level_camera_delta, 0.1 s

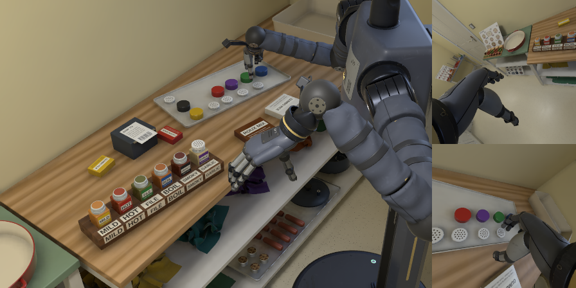R 57 1113 1890, 0 100 -1, -5 1 100, 61, tips 15 8 125, 23 84 125, 6 85 125, -10 40 66, -22 39 60. L 48 774 887, 0 100 0, 100 0 -2, 96, tips 15 12 123, 21 -106 124, 4 -106 125, -13 -107 122, -28 -104 102. Base. Camera 1238, -4 61 79, 100 6 0

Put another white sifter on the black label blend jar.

R521532548501513500501t500499500i500500500r500500500l500500499 L500500500 B500500500
